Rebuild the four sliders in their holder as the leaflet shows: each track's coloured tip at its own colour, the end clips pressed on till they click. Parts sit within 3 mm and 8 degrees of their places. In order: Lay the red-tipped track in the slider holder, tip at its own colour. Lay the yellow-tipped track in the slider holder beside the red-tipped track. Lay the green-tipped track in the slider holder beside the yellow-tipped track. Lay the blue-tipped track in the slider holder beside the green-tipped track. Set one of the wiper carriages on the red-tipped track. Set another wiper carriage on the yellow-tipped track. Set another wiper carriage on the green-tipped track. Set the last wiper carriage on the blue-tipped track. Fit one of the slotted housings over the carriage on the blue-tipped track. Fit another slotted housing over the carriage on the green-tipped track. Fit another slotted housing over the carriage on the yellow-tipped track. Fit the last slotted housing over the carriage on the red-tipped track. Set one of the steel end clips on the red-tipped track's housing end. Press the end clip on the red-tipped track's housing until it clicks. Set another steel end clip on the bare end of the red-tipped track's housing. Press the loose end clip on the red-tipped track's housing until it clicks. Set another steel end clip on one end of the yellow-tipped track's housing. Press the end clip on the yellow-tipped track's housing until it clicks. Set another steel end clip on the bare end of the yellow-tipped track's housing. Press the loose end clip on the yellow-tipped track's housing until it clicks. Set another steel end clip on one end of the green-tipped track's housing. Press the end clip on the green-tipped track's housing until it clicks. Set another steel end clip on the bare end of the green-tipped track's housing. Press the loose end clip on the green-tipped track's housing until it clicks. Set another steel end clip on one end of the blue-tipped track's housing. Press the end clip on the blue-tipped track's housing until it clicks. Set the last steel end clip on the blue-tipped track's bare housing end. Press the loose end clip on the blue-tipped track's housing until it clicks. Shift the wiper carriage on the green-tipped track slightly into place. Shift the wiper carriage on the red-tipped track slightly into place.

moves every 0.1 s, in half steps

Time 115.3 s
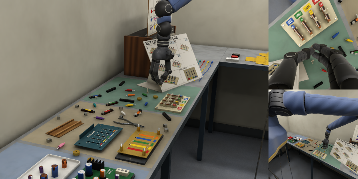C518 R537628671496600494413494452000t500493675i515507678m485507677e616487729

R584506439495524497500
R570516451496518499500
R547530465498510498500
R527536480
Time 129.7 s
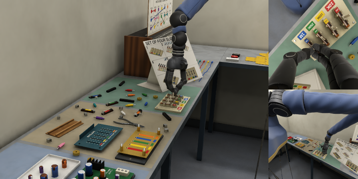C518 R554640672496600491407493463000t500493675i515507677m485505677e624484731

R500498498500474500500t500501500i500499500m500499500
R500498498500480500500t500499500i500501500m500501500
Rt500498500i500502500m500502500
Rt500496500i500504500m500504500
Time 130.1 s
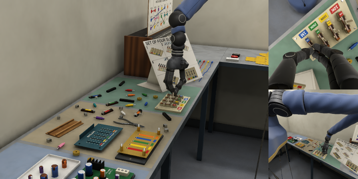C518 R554640672497599490412493453000t500491676i515509678m485507677e623484731

Rt500494500i500506500m500507500
Rt500491500i500508500m500509500
Rm500508500
Rt500496501m500505501
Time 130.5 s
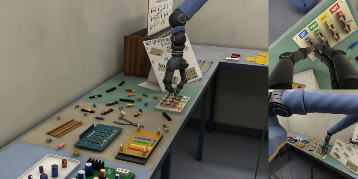C518 R554640672497599490412493453011t500482676i515516677m485516677e623484731

hold
R502494500
R502484500
R504474497502500500500
R503466495510500497500t500499500
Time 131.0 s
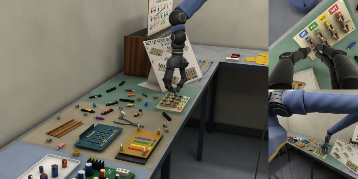C518 R554638672497600491412493453013t500482677i515517678m485517678e624483731

R501462496520500495500
R499466496516500496500
R502476498
R504486499
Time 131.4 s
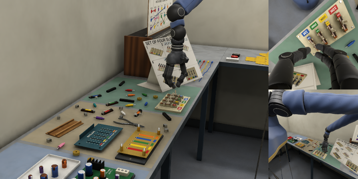C518 R554631672500600500412499453014t500481677i515517678m485517678e623484731

hold
hold
hold
Ri500501501m500501500
Rt500490504i500511504m500511503
